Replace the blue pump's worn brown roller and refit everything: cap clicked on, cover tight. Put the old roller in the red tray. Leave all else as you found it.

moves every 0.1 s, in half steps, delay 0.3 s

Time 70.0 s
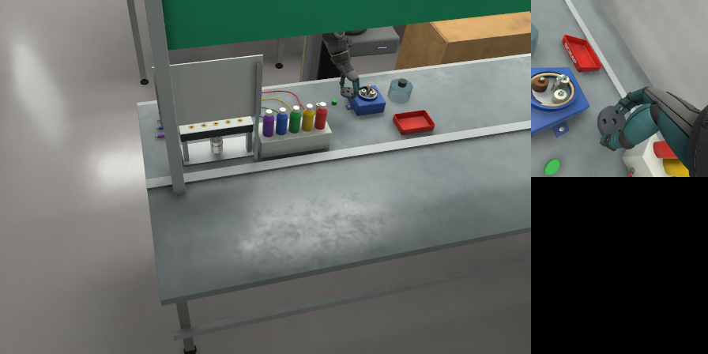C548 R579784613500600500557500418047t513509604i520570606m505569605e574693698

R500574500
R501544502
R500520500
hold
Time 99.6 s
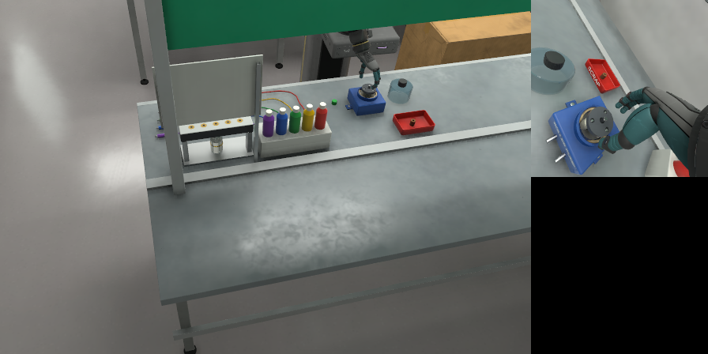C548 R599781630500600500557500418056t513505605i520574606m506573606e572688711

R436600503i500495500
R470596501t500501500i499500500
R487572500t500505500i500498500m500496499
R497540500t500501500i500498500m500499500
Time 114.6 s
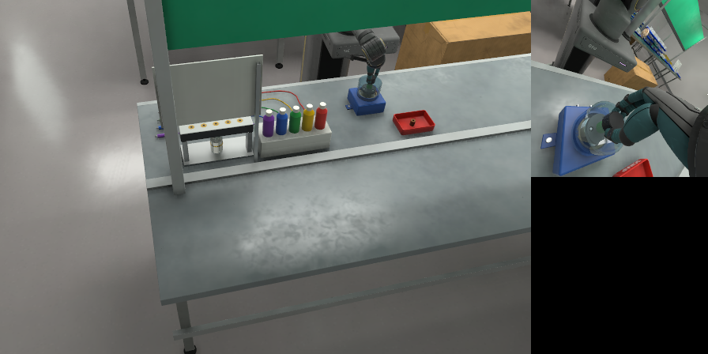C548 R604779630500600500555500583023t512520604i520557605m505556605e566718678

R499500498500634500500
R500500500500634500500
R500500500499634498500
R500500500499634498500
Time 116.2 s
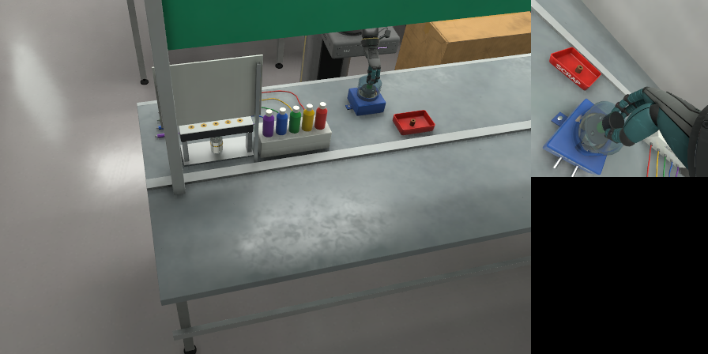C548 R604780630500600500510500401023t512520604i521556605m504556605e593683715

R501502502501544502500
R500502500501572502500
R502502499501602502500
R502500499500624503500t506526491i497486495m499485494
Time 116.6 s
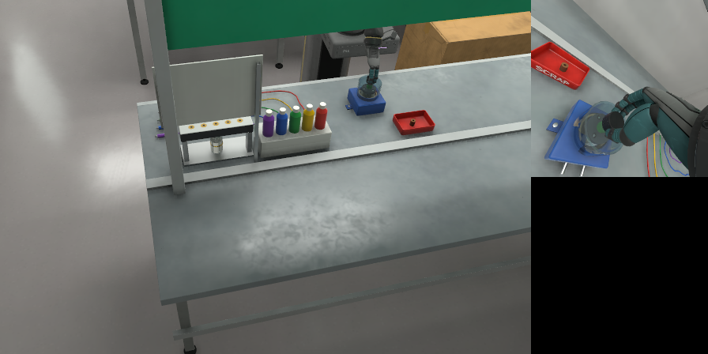C548 R604780630501600500488500401023t511520604i521556605m506557605e597683716

R502500499500632503500
R502500499500634503500e547534424
R502500499501634502500
R502500499501632502500
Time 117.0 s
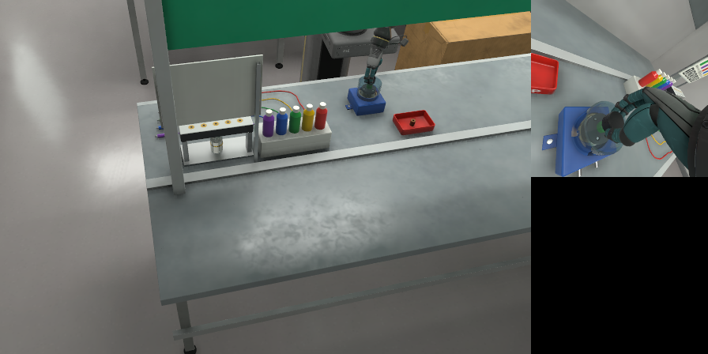C548 R604780630501600500439501421023t512520604i521556605m506556605e600684711

R502502499501632502500
R502502499501632502500
R502502499500634500500
R500502497502634499500
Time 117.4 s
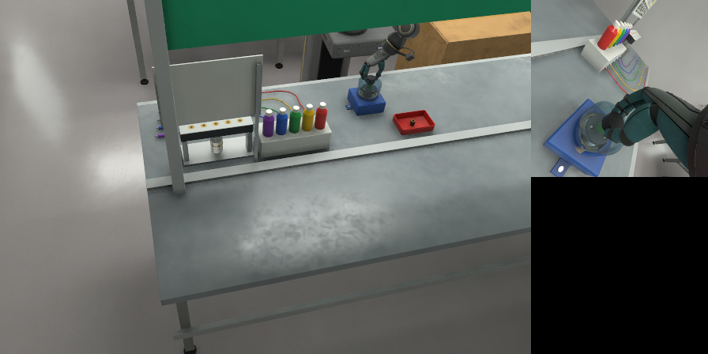C548 R604780630501600500401500489023t512520604i521556605m506556605e607690698

R500500497502622499500
R500500497503582500500
R500500497501540502500t506527490m499486494
R500500497500512500500
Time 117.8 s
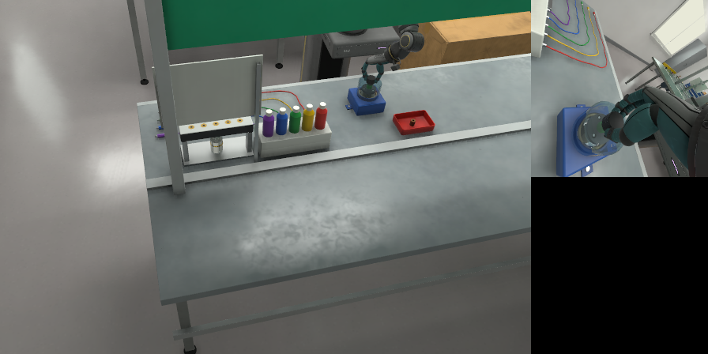C548 R604780630500600499423501564023t513520604i521556605m506556605e610700685

hold
hold
R499500498500500500500
hold
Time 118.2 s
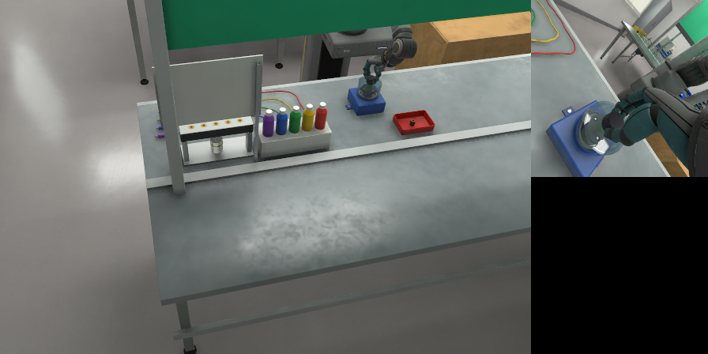C548 R604780630500600500452500587023t513520604i521556605m505556605e609705680

hold
hold
R499500498500496500500t504522494i497488497m500489496
R499500498500494500500t501508498i499495499m500496499
R500500497500492500500t500499500i501500500m500501500
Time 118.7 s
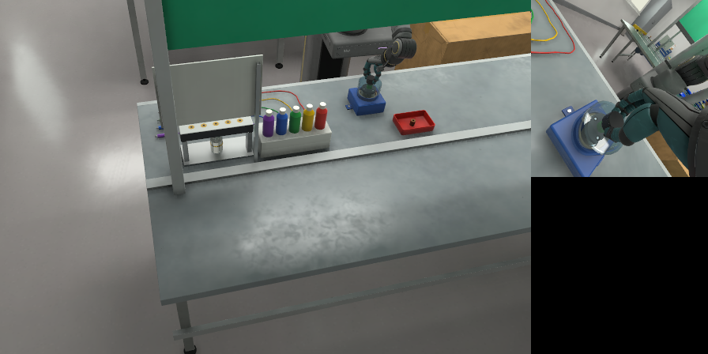C548 R604780630500600500452500588023t514520604i521556605m505556605e609705680

R500500497500488500500t500499500i501501500
R500500497503474500500t500499500i500502500m500502500
R499500498503456500500t500498500i500502500m500502500
R499500498500424500500t500495500i500504500m500505500
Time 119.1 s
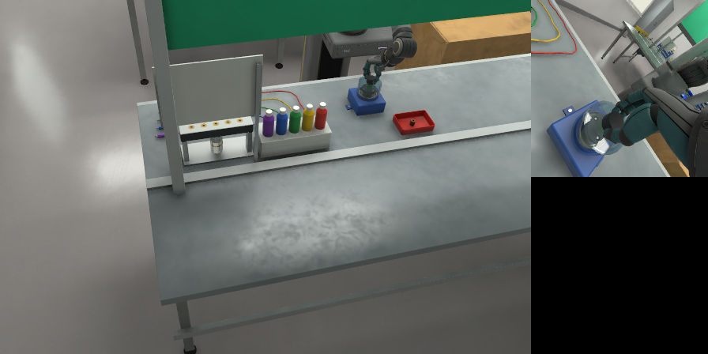C548 R604780630500600499450501587026t514519604i521558605m505557606e609705681

R499500498500394500500t500492500i499508500m500510500
R500498500500376500500t499494500i499506500m501508500
R500498500500368500500t499497500m501504500
R500498500500368500500
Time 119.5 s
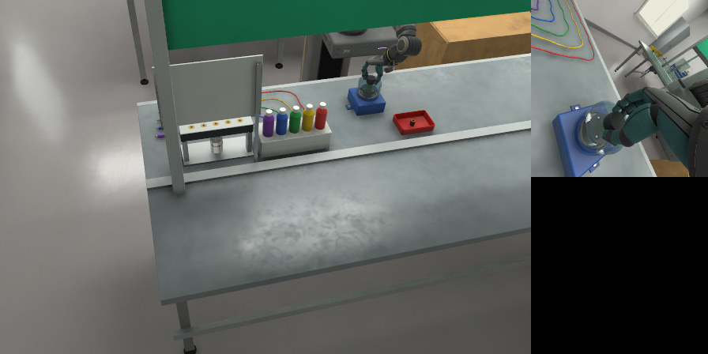C548 R604780629501600500426500567034t514515604i521562606m505562606e610703683

R500498500498368501500
R501498502498368501500
R501498502500368500500t500501500
R500500503500370500500
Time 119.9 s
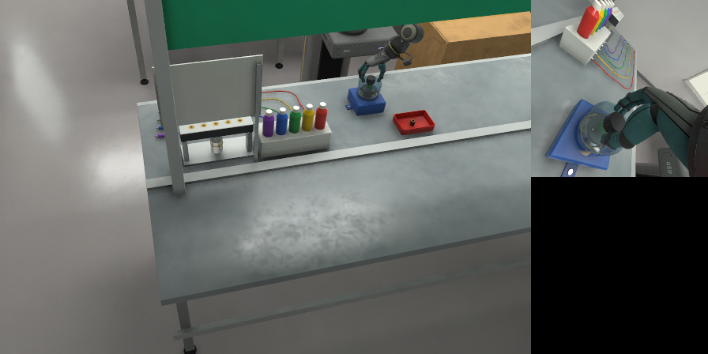C548 R604780629501600500400501495044t513511604i520567606m506568606e610693695

R498500501500374500500
R500500500499396498500
R499498498499420498500
R499498498499438498500
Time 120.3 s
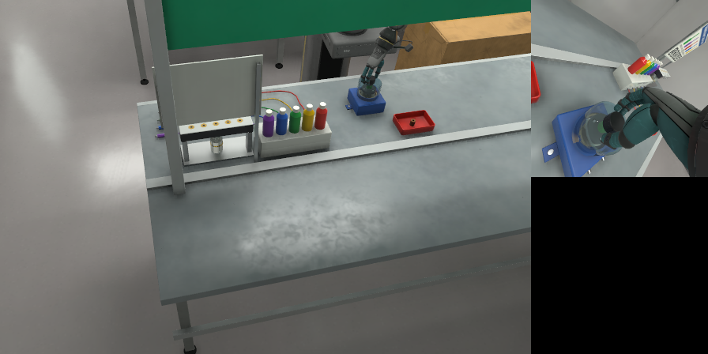C548 R604780630500600501434500425043t513512604i520567606m506568606e603685709

R497500500502444499500
R499500498502448499500
R498500497500454500500
R498500497498458501500
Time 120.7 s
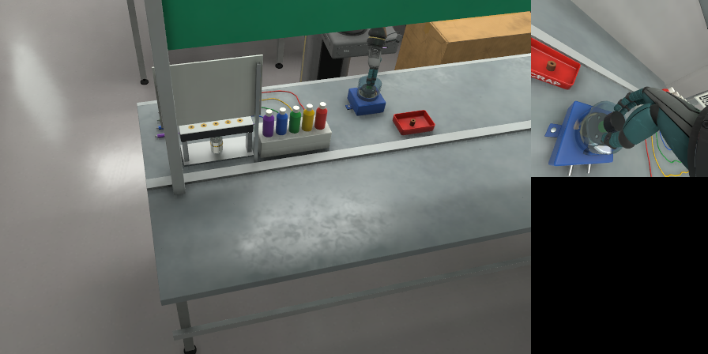C548 R604780630500600500478500402043t513512604i520567606m506568606e599683715

R497500500498460501500
R499500498500460500500
R499500498500462500500e457504491
R500500497499462498500
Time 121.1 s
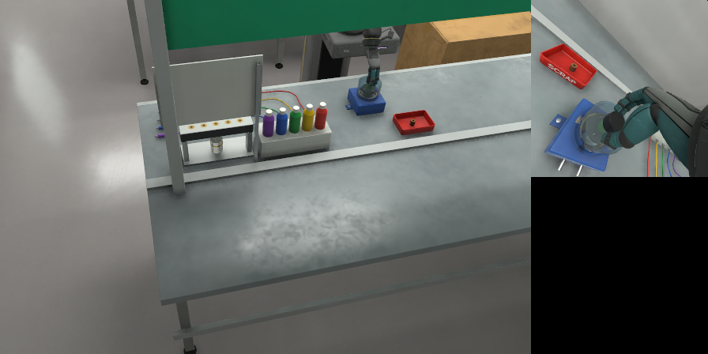C548 R604780630500600501506501400043t513512604i520567606m506568606e596683715

R500500497500450497500
R500498497500420497500e417522476
R500496497499392498500
R500496497499374498500
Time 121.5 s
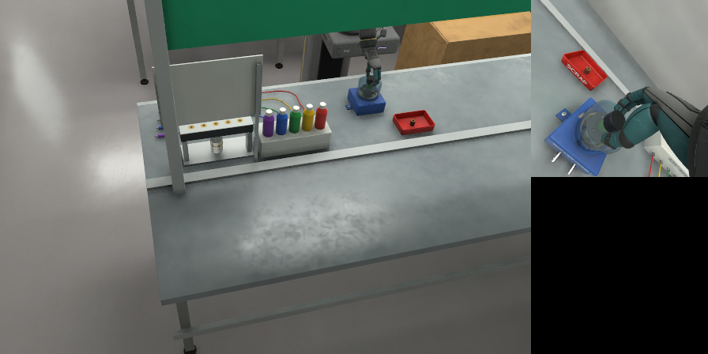C548 R604780630499600500528501404043t513512604i520567606m506568606e589683714

R499500498499368498500
R497502500500368500500
R496504501500368500500
R497504500501368502500
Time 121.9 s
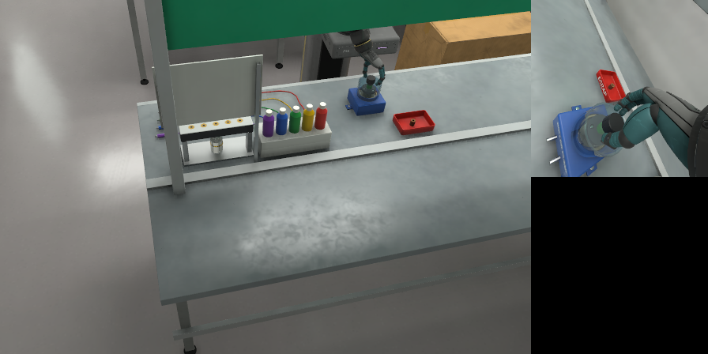C548 R605780630500600500580500440043t513512604i520567606m506568606e574688709

R497504500501368502500
R497504500501368502500
R498502501501370502500
R500502500500370503500
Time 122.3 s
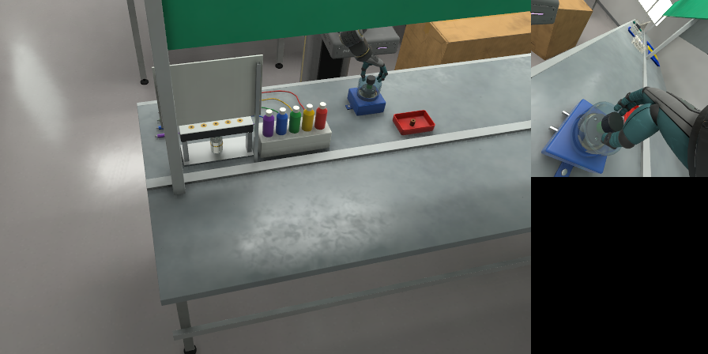C548 R604780630501600499599499515043t513512604i520567606m506568606e563701695

R502500499500386503500
R502500499500426503500
hold
R501500502500490503500
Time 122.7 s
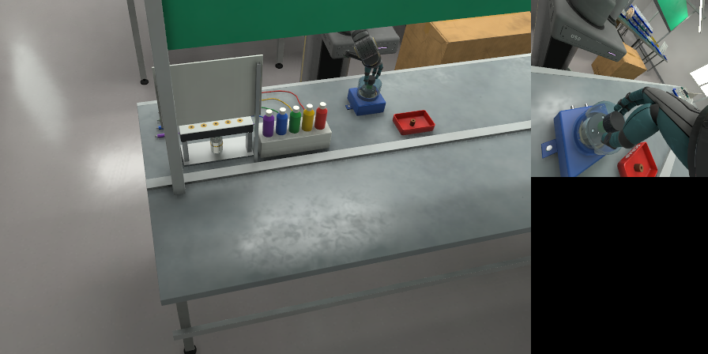C548 R604780630501600500559499581043t513512604i520567606m506568606e567713681

hold
hold
hold
R500500500500502500500t500502500i500498500m500498500
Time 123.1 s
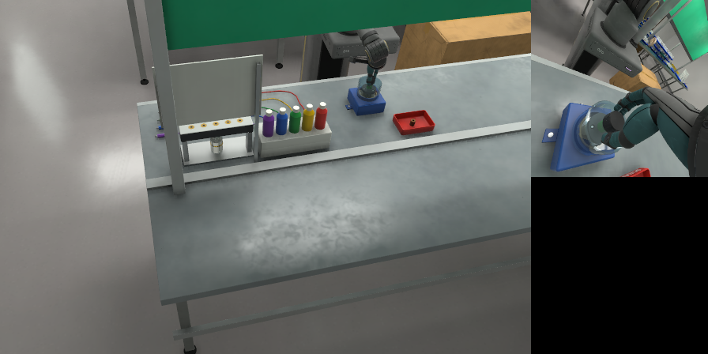C548 R604780630501600500539500592043t513512604i520567606m506568606e572716676

R500500500500506500500t500507500i500492500m500492500
R499500498500508500500t500512500i500488500m500487500
R499498498500510500500t500511500i500487500m500487500
R499498498500522500500t500508500i500494499m500494499
R500500500500542500500t500506498
